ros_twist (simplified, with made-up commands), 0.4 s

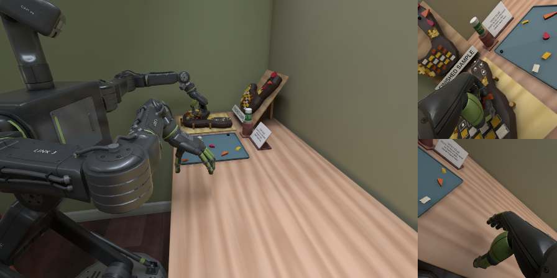R 400 71 87, -1 0 -100, 98 20 -1, 88, tips 15 -5 124, 21 98 125, 4 98 126, -12 99 122, -28 99 105. L 322 640 74, -14 0 -99, -99 -1 14, 3, tips 18 -34 106, 18 -59 108, 7 -45 64, -10 -42 57, -22 -42 52. Base. Camera 538 -524 461, -13 90 -41, 99 13 -4

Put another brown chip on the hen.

right_twist: {linear: {x: 0.000, y: 0.000, z: 0.000}, angular: {x: 0.00, y: 0.00, z: 0.00}}
right_gripper: {position: 0.088}
right_thumb: {thumb_x: 0.000, thumb_y: 0.000, thumb_z: 0.000}
right_index: {index_x: 0.000, index_y: 0.000, index_z: 0.000}
right_middle: {middle_x: 0.000, middle_y: 0.000, middle_z: 0.000}
right_ring: {ring_x: 0.000, ring_y: 0.000, ring_z: 0.000}
right_little: {little_x: 0.000, little_y: 0.000, little_z: 0.000}
left_twist: {linear: {x: -0.007, y: 0.123, z: -0.005}, angular: {x: 0.00, y: 0.07, z: 0.49}}
left_gripper: {position: 0.000}
left_thumb: {thumb_x: 0.000, thumb_y: 0.000, thumb_z: 0.000}
left_index: {index_x: 0.000, index_y: 0.000, index_z: 0.000}
left_middle: {middle_x: 0.000, middle_y: 0.000, middle_z: 0.000}
left_ring: {ring_x: 0.000, ring_y: 0.000, ring_z: 0.000}
left_little: {little_x: 0.000, little_y: 0.000, little_z: 0.000}
cmd_vel: {linear: {x: 0.000, y: 0.000}, angular: {z: 0.000}}
